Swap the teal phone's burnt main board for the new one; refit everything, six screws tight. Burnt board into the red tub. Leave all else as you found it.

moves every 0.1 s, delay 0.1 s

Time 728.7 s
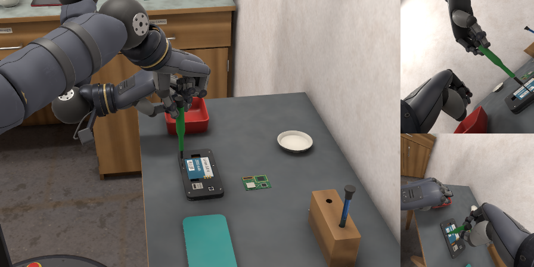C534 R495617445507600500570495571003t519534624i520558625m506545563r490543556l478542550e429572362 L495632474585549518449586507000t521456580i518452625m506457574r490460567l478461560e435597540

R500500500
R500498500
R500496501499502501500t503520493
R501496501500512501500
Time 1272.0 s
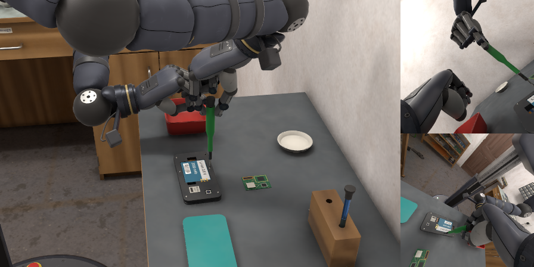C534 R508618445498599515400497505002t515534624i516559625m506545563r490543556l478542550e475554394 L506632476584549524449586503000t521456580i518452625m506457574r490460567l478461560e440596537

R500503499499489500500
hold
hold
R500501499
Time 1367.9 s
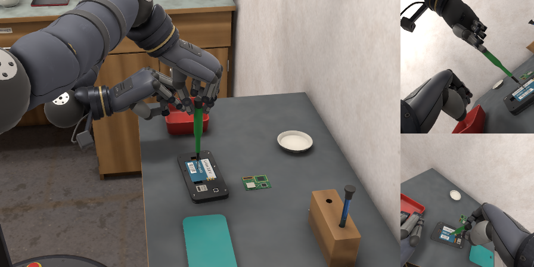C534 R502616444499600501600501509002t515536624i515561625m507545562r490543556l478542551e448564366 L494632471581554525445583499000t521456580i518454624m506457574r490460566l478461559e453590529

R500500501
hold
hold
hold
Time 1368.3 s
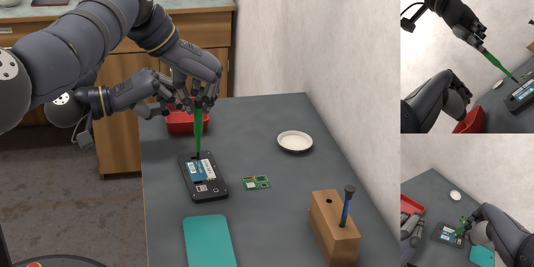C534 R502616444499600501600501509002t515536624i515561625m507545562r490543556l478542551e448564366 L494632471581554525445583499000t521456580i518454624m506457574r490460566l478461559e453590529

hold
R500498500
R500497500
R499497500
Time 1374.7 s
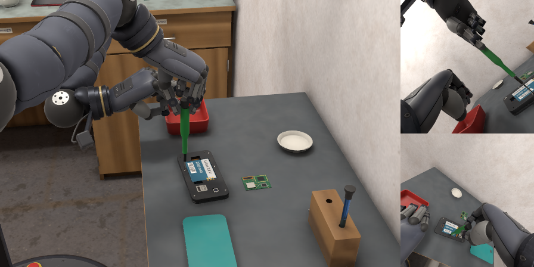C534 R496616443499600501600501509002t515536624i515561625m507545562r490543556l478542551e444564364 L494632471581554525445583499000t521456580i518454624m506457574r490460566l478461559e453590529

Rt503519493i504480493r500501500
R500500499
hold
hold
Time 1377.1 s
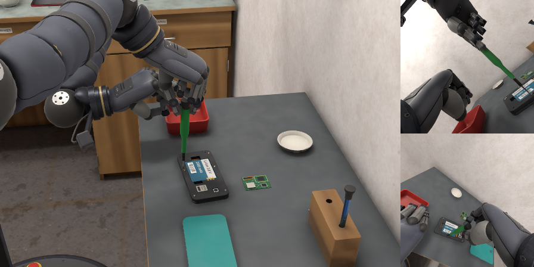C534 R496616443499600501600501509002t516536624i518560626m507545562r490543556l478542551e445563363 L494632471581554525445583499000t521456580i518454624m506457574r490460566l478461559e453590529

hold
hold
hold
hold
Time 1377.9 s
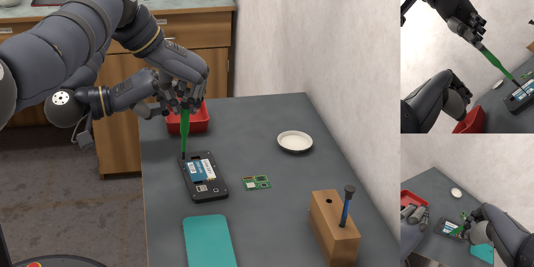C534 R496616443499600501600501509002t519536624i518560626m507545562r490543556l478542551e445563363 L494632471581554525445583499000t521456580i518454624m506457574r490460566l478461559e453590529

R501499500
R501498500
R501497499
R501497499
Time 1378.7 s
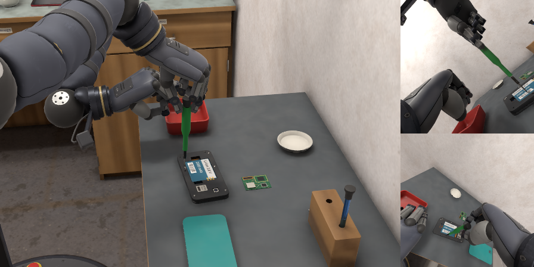C534 R497615442499600501600501509002t518536624i518560626m507545562r490543556l478542551e445563363 L494632471581554525445583499000t521456580i518454624m506457574r490460566l478461559e453590529

hold
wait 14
Rt500516494i500482493
Rt500514495i500484494
Rt500513496i501485495
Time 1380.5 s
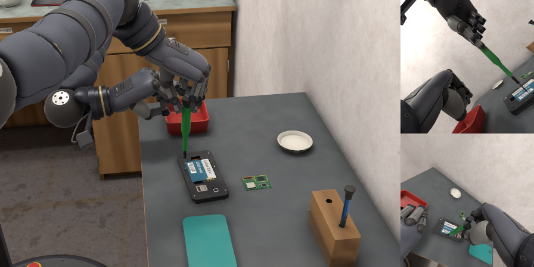C534 R497615442499600501600501509002t518536624i517560626m507545562r490543556l478542551e445563363 L494632471581554525445583499000t521456580i518454624m506457574r490460566l478461559e453590529

Rt500512496i502487495
Ri502488496
Rt500511496
hold
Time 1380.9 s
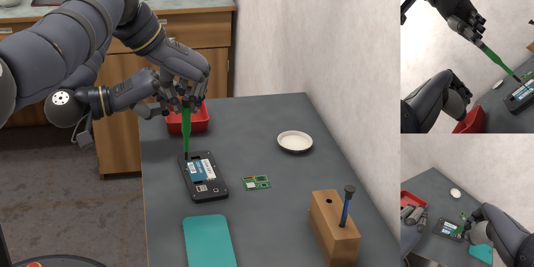C534 R497615442499600501600501509002t518535625i516560625m507545562r490543556l478542551e445563363 L494632471581554525445583499000t521456580i518454624m506457574r490460566l478461559e453590529

Ri502489496
hold
Rt499510497
hold
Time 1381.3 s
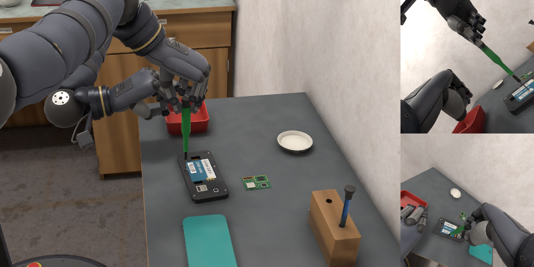C534 R497615442499600501600501509002t518535624i516560625m507545562r490543556l478542551e445563363 L494632471581554525445583499000t521456580i518454624m506457574r490460566l478461559e453590529

hold
hold
hold
hold
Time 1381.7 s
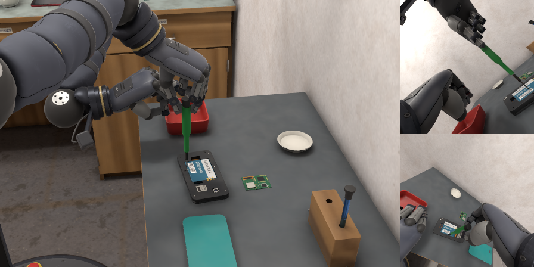C534 R497615442499600501600501509003t517535624i516560625m507545562r490543556l478542551e445563363 L494632471581554525445583499000t521456580i518454624m506457574r490460566l478461559e453590529

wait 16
R497501502t499510497
R495502503
hold
R499501501
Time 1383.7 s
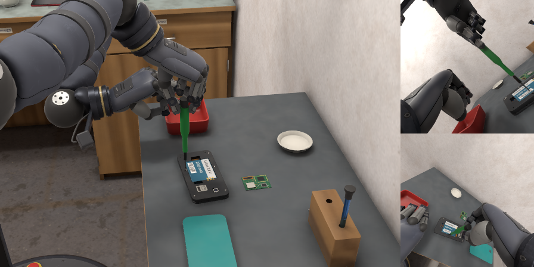C534 R496615443499600501600501509003t515535624i516560625m507545562r490543556l478542551e445563363 L494632471581554525445583499000t521456580i518454624m506457574r490460566l478461559e453590529

hold
hold
hold
R499500501
R499500502
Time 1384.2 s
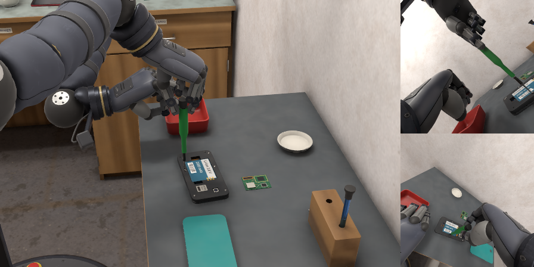C534 R496615443499600501600501509003t515535624i516560625m507545562r490543556l478542551e445564363 L494632471581554525445583499000t521456580i518454624m506457574r490460566l478461559e453590529

hold
hold
hold
R499501500
hold
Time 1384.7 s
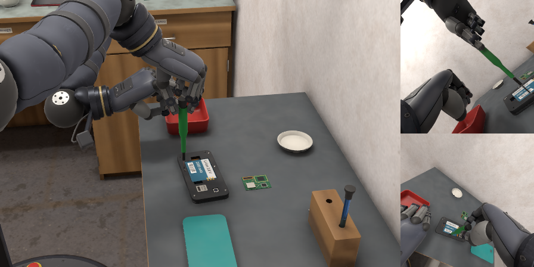C534 R495615443499600501600501509003t515535624i516560625m507545562r490543556l478542551e445564364 L494632471581554525445583499000t521456580i518454624m506457574r490460566l478461559e453590529

R500501500
R500501501
hold
hold
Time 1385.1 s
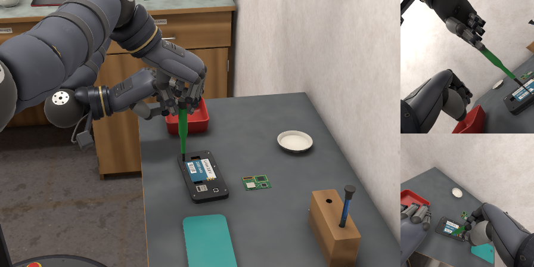C534 R495616444499600501600501509003t515535624i516560625m507545562r490543556l478542551e445564364 L494632471581554525445583499000t521456580i518454624m506457574r490460566l478461559e453590529

hold
hold
hold
hold
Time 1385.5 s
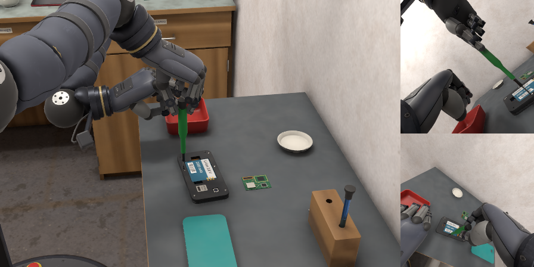C534 R495616444499600501600501509003t515535624i516560625m507545562r490543556l478542551e445564364 L494632471581554525445583499000t521456580i518454624m506457574r490460566l478461559e453590529

hold
hold
hold
hold
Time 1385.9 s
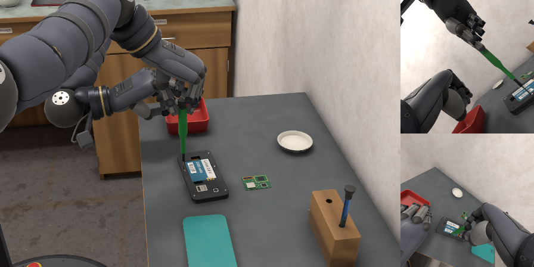C534 R495616444499600501600501509003t515535624i516560625m507545562r490543556l478542551e445564364 L494632471581554525445583499000t521456580i518454624m506457574r490460566l478461559e453590529

hold
Rt501511497i501490497
hold
R500500500
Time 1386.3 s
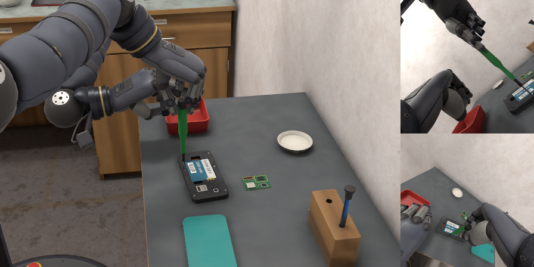C534 R495616444499600501600501509003t515535624i516560625m507545562r490543556l478542551e445564364 L494632471581554525445583499000t521456580i518454624m506457574r490460566l478461559e453590529

hold
hold
hold
hold
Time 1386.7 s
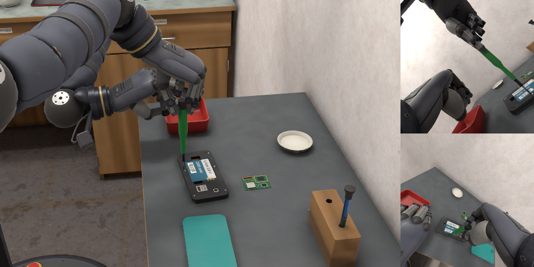C534 R495616444499600501600501509003t515535624i515560625m507545562r490543556l478542551e445564364 L494632471581554525445583499000t521456580i518454624m506457574r490460566l478461559e453590529

hold
R500500501
R499500502
R499500504
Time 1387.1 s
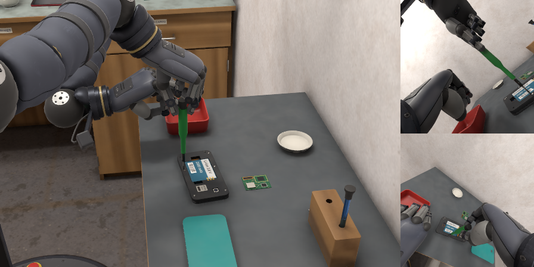C534 R495616444499600501600501509003t515535624i515560625m507545562r490543556l478542551e445564364 L494632471581554525445583499000t521456580i518454624m506457574r490460566l478461559e453590529

R499499505
R499498503
R500496502
hold
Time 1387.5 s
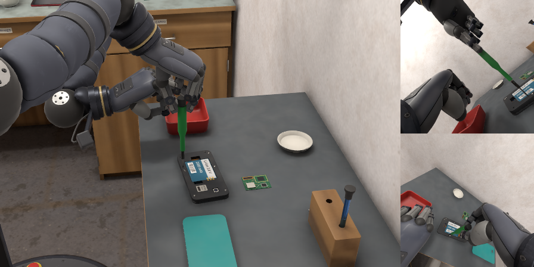C534 R495616445499600501600501509003t515535624i515560625m507545562r490543556l478542551e445565365 L494632471581554525445583499000t521456580i518454624m506457574r490460566l478461559e453590529

hold
hold
R501499499
R502498497
R502498495
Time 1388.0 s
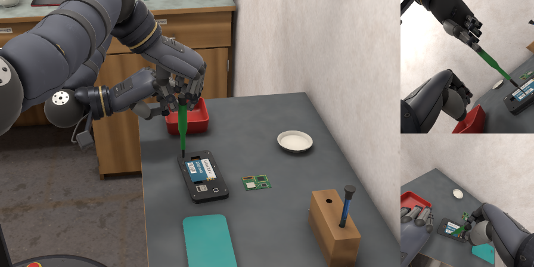C534 R495615445499600501600501509003t515535624i515560625m507545562r490543556l478542551e446564365 L494632471581554525445583499000t521456580i518454624m506457574r490460566l478461559e453590529

R502499495
R502500495
R502501496
R501502498
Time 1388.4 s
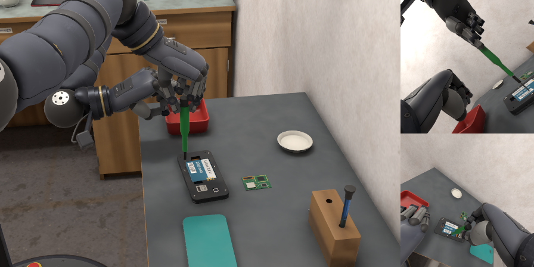C534 R496615443499600501600501509003t515535624i515560625m507545562r490543556l478542551e445564364 L494632471581554525445583499000t521456580i518454624m506457574r490460566l478461559e453590529

R500503499
hold
R500501500
hold
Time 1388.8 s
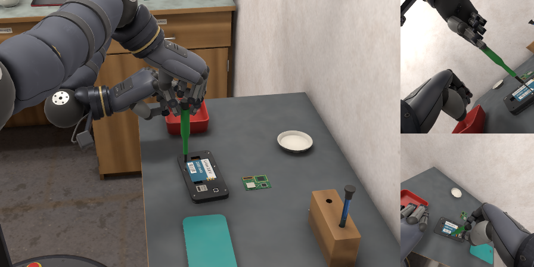C534 R496616442499600501600501509003t515535624i515560625m507545562r490543556l478542551e444564363 L494632471581554525445583499000t521456580i518454624m506457574r490460566l478461559e453590529

hold
hold
R499501501
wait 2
R500500500
hold
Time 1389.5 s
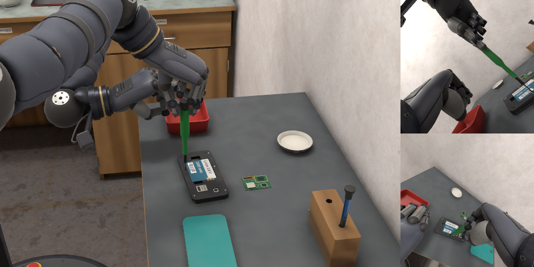C534 R496616443499600501600501509003t515535624i515560625m507545562r490543556l478542551e444564363 L494632471581554525445583499000t521456580i518454624m506457574r490460566l478461559e453590529

hold
hold
R500499500
R500498500
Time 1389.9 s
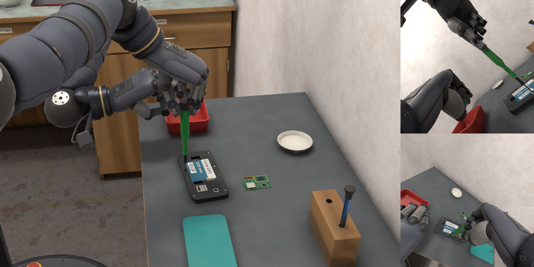C534 R496616443499600501600501509003t515535624i515560625m507545562r490543556l478542551e444564363 L494632471581554525445583499000t521456580i518454624m506457574r490460566l478461559e453590529

hold
R500498500
R500498500
hold
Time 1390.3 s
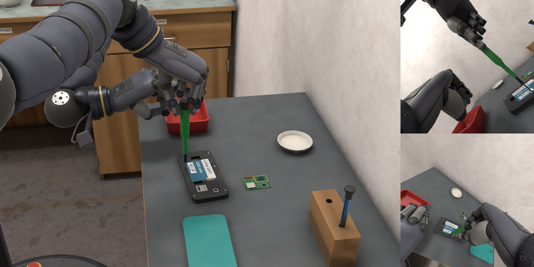C534 R496616443499600501600501509003t515535624i515560625m507545562r490543556l478542551e444564363 L494632471581554525445583499000t521456580i518454624m506457574r490460566l478461559e453590529

hold
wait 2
R500501501
R500502501
hold
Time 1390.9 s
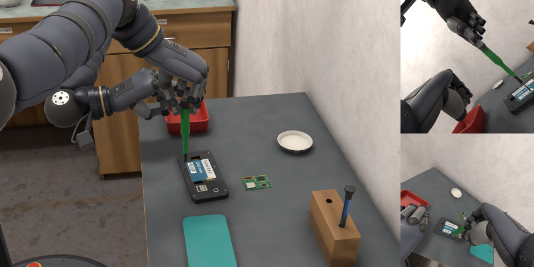C534 R496616443499600501600501509003t515535624i515560625m507545562r490543556l478542551e445564364 L494632471581554525445583499000t521456580i518454624m506457574r490460566l478461559e453590529

R499501500
hold
hold
R500500500
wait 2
R500500500
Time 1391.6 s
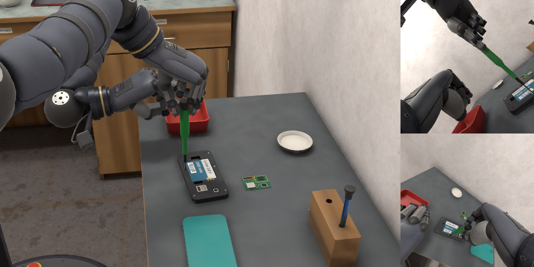C534 R496616443499600501600501509003t515535624i515560625m507545562r490543556l478542551e444564364 L494632471581554525445583499000t521456580i518454624m506457574r490460566l478461559e453590529

R500501500
hold
Rt502511497
hold
hold
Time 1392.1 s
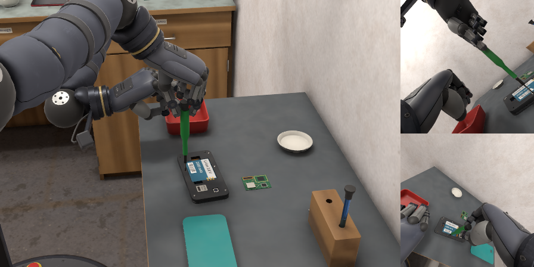C534 R496616443499600501600501509003t516535625i515561625m507545562r490543556l478542551e444564364 L494632471581554525445583499000t521456580i518454624m506457574r490460566l478461559e453590529

hold
hold
hold
hold
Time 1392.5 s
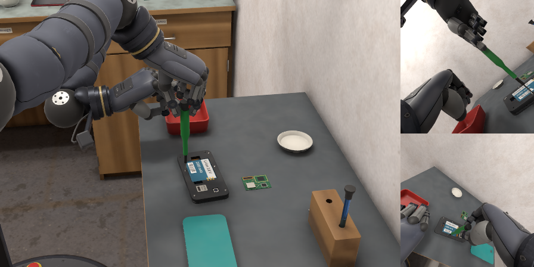C534 R496616443499600501600501509003t516535625i515561625m507545562r490543556l478542551e444564364 L494632471581554525445583499000t521456580i518454624m506457574r490460566l478461559e453590529

hold
hold
R500499500
R500498499
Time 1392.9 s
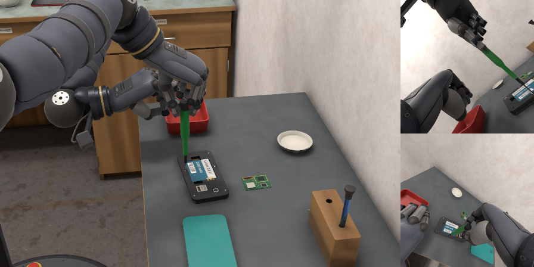C534 R496616443499600501600501509003t516535625i515561625m507545562r490543556l478542551e444564364 L494632471581554525445583499000t521456580i518454624m506457574r490460566l478461559e453590529

R501498497
R502499496
R501499497
R501498498
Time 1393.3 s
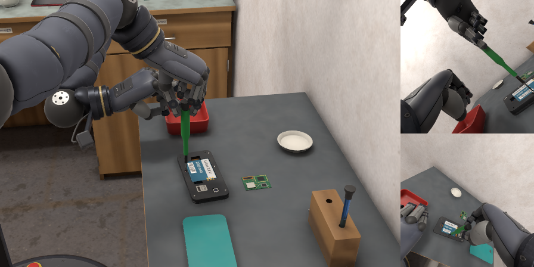C534 R496616442499600501600501509003t516535625i515561625m507545562r490543556l478542551e444564363 L494632471581554525445583499000t521456580i518454624m506457574r490460566l478461559e453590529

R500498499
hold
hold
hold
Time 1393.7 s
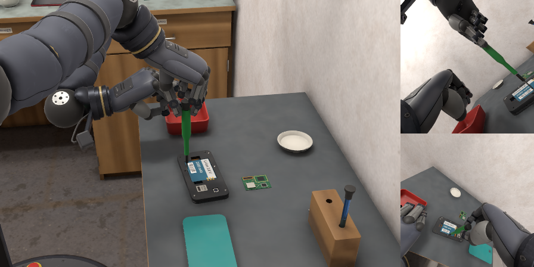C534 R497615441499600501600501509003t516535625i515561625m507545562r490543556l478542551e444563362 L494632471581554525445583499000t521456580i518454624m506457574r490460566l478461559e453590529

R499500502
R498500504
R498500504
R498500504e503500502
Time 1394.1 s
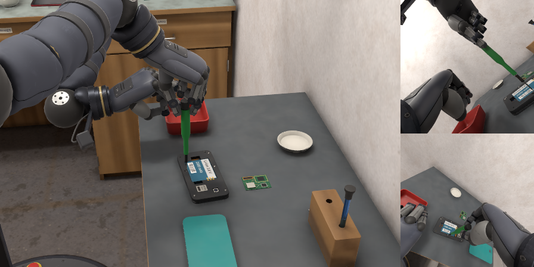C534 R496615442499600501600501509003t516535625i515561625m507545562r490543556l478542551e444564363 L494632471581554525445583499000t521456580i518454624m506457574r490460566l478461559e453590529

R499501502e503499501
R500502501
hold
R500501499t500510497
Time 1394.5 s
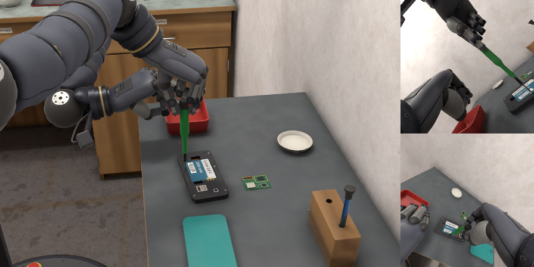C534 R496616443499600501600501509003t516535625i515561625m507545562r490543556l478542551e445564363 L494632471581554525445583499000t521456580i518454624m506457574r490460566l478461559e453590529

R500500499
hold
hold
R500500499
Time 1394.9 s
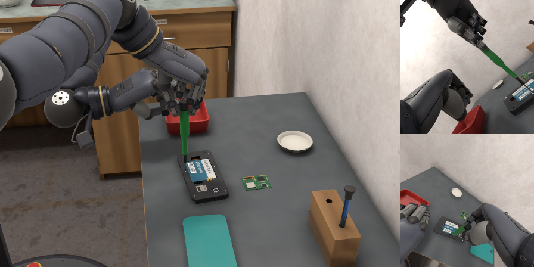C534 R496616443499600501600501509003t515535625i515561625m507545562r490543556l478542551e445564363 L494632471581554525445583499000t521456580i518454624m506457574r490460566l478461559e453590529

R501500498
R501500496
R501499496
R501499497
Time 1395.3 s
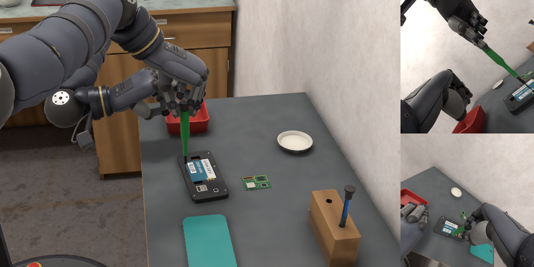C534 R496616441499600501600501509003t515535625i515561625m507545562r490543556l478542551e444563362 L494632471581554525445583499000t521456580i518454624m506457574r490460566l478461559e453590529

hold
R500500500
hold
hold
R500498501
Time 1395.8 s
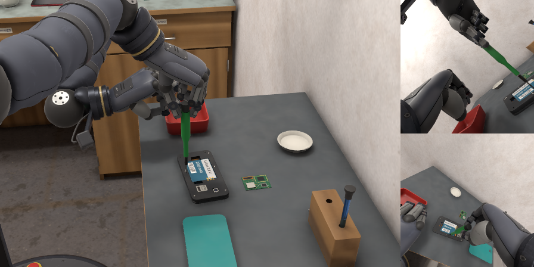C534 R496616441499600501600501509003t515535625i515561625m507545562r490543556l478542551e444563362 L494632471581554525445583499000t521456580i518454624m506457574r490460566l478461559e453590529

R499496502
R499495504
R498497506
R499500505
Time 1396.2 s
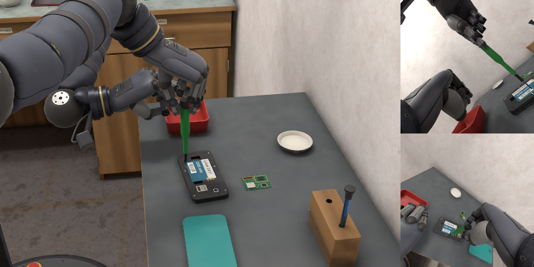C534 R496615442499600501600501509003t515535625i515561625m507545562r490543556l478542551e444563362 L494632471581554525445583499000t521456580i518454624m506457574r490460566l478461559e453590529

R499501503
R500502501
hold
R500501500
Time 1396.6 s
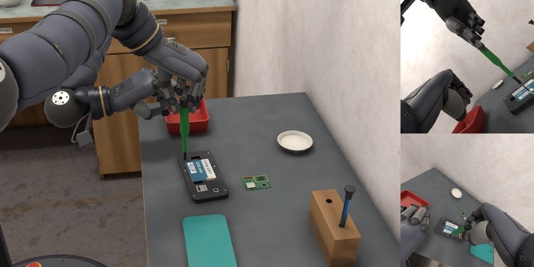C534 R496615443499600501600501509003t515535625i515561625m507545562r490543556l478542551e445564364 L494632471581554525445583499000t521456580i518454624m506457574r490460566l478461559e453590529

hold
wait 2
R499500500
hold
R499500499
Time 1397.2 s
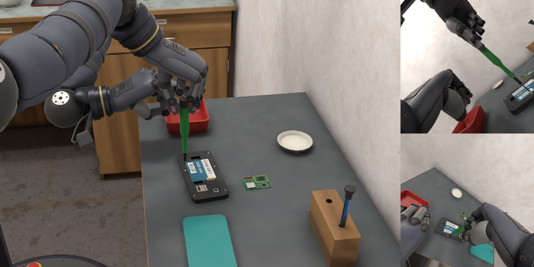C534 R496615443499600501600501509003t515535625i515561625m507545562r490543556l478542551e445564364 L494632471581554525445583499000t521456580i518454624m506457574r490460566l478461559e453590529

R499500499
R498501499
hold
hold
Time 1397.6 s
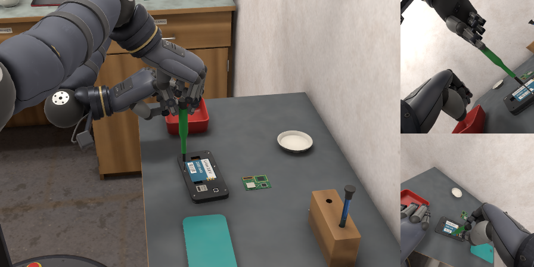C534 R495616443499600501600501509002t515535625i515561625m507545562r490543556l478542551e444564363 L494632471581554525445583499000t521456580i518454624m506457574r490460566l478461559e453590529

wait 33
R499500500
hold
hold
R499500500
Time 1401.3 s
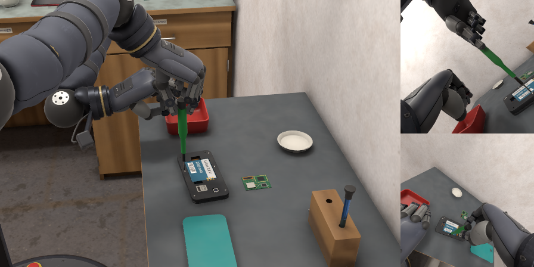C534 R495616443499600501600501509003t515535625i515561625m507545562r490543556l478542551e444564363 L494632471581554525445583499000t521456580i518454624m506457574r490460566l478461559e453590529

hold
hold
R500500500
hold
